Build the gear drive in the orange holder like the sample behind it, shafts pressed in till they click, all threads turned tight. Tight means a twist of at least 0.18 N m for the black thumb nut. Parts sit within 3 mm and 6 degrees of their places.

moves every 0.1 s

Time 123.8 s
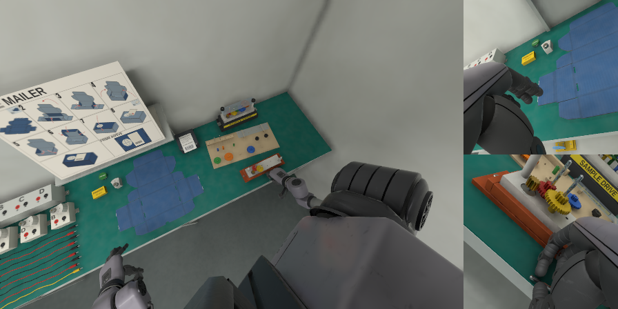C569 R561733300499600502444498582000t515535609i522557610m505543574r489540566l473537560e616630238 L402682208500600500574500433096t515512623i526395624m505394625r484394622l460398603e478644136

hold
R498500503t500505499
hold
hold
R498500501t500504500
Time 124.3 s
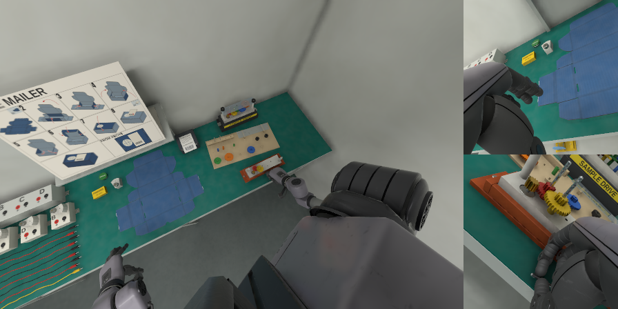C569 R561733301499600502444497582000t515541608i522557610m505543574r489540566l473537560e616631238 L402681208500600500574500433096t515512623i526395624m505394625r484394622l460398603e478644135

Rt500500499i500498499l500500499
Rt501502498i500496498m500500498r500500498l500500498
Ri500495498m500500497r500500497l500500497
Rt501503499m500500497
Rm500500497r500500497l500500497
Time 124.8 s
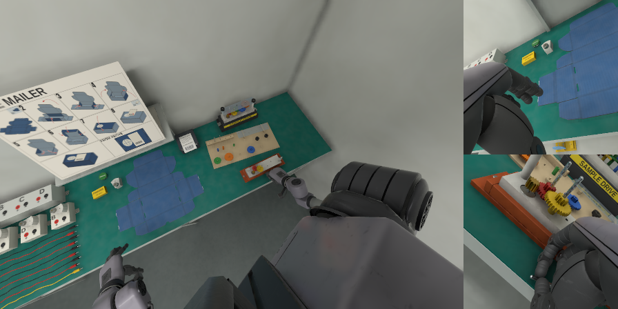C569 R561733300499600502444497583000t515541608i522555609m505543571r489540563l473537557e615631238 L402681208500600500574500433096t515512623i526395624m505394625r484394622l460398603e478644136

Rm500500497r500500497
R500499500m500500497l500500498
R500497500m500500497r500500497l500500498
R500494501
R500492501m500500497r500501498l500501498
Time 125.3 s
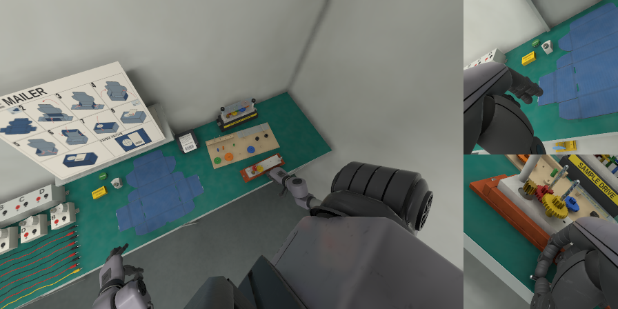C569 R561731301498600503444497582000t515541608i522555609m505544567r489540559l473538554e616630237 L402682208500600500574500433096t515512623i526395624m505394625r484394622l460398603e478644136

R500490500
R500485499
R500480499m500501499r500501499l500501499
R500481500
R500484500
